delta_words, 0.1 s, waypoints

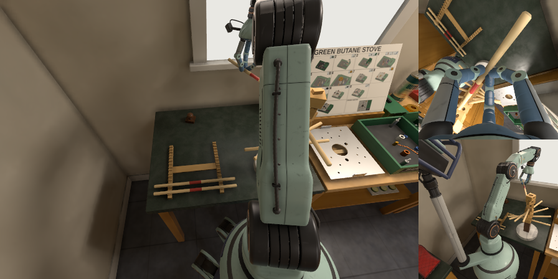R 133 350 621, -12 96 -27, 85 24 47, 5, tips 0 -15 145, 6 6 142, -5 6 143. Base. Head -52 51. Camera 682, 0 78 63, 100 0 0

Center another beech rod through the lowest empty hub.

R right 24 down 6 near 6 close 5t500515493i488491491m512490490 B500500500 E502500
